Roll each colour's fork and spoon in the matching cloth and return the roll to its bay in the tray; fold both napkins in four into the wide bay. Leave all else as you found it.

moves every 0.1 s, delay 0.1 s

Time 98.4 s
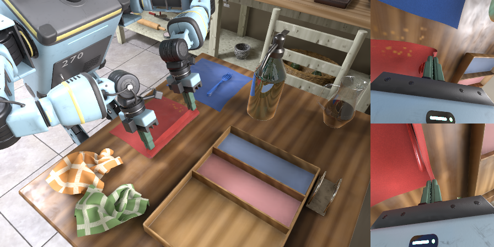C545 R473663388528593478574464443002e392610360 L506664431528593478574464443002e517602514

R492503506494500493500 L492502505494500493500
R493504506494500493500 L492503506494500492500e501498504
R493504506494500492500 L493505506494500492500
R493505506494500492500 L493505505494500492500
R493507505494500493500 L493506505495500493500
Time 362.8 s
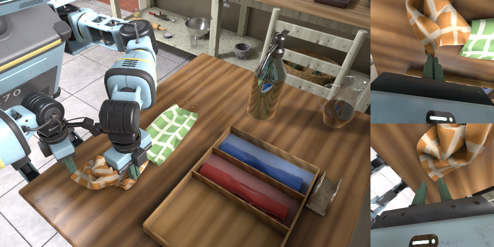C545 R418662369500600501558501418030e368604309 L466655355500600500560500580002e467599432

hold
R500501500500499500500
R501502499500497500500
R502503498500494500500
R503503498500492500500
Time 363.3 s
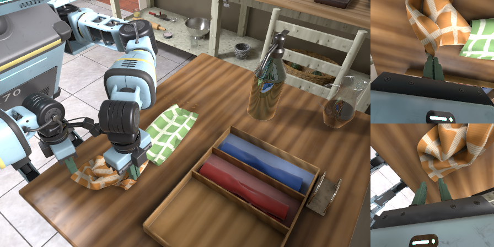C545 R418663369500600501560501420030e369604309 L466655355501600500560500580002e467599432

R504504497500489500500
R505505497500486500500
R505505496500485500500
R505505496500486500500
R504505497500488500500
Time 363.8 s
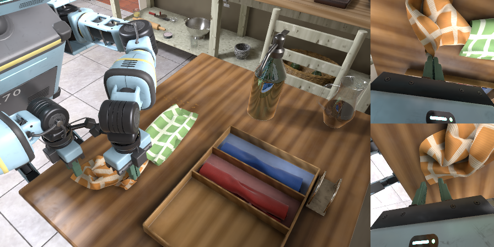C545 R421665367500600501578501437030e369606310 L466656355501600500560500580002e467599432

R503504498500490500500
R502503498499493500500
R501502499499496500500
hold
hold
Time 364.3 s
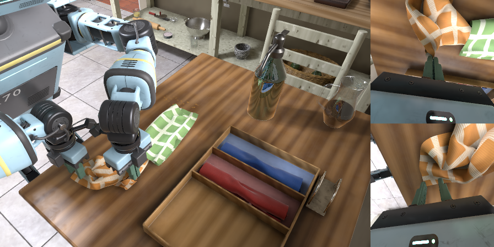C545 R422667366500600500586500449030e369608310 L466656355501600500560500580002e467599432

R500501500
R500503500
R500507500
R500509500
R500508500
R500505500
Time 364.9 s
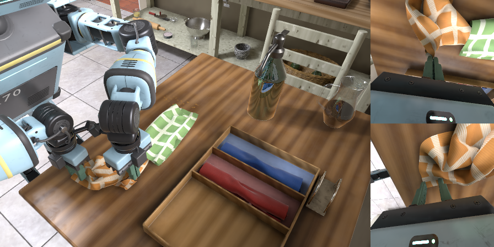C545 R422670366500600500586500449030e369609310 L466656355501600500560500580002e467599432

hold
R500501500
hold
hold
hold
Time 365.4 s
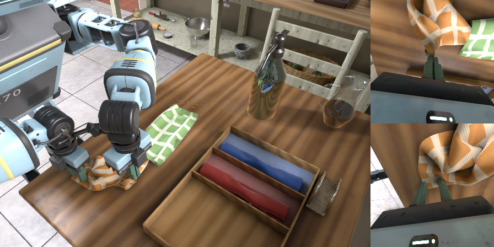C545 R422671366500600500586500449030e370610310 L466655355501600500560500580002e467599432

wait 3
R500502500
R500503500
R500503500
R500504500
R500503500500500500495
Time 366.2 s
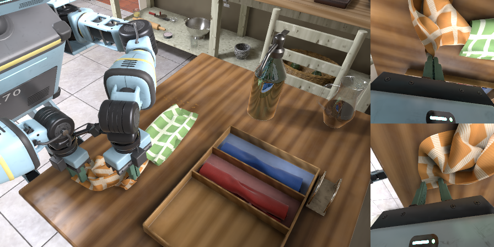C545 R422672366500600500586500449030e370610310 L466655355501600500560500580002e467599432

hold
hold
hold
R500503499500500500496
hold
R500503500500500500495
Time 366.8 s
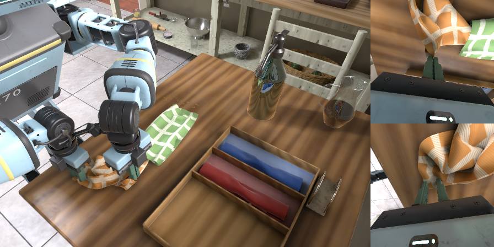C545 R422672366500600500586500449021e369610310 L466655355501600500560500580002e467599432

hold
R500503500500500500495
hold
R500503499500500500497
hold
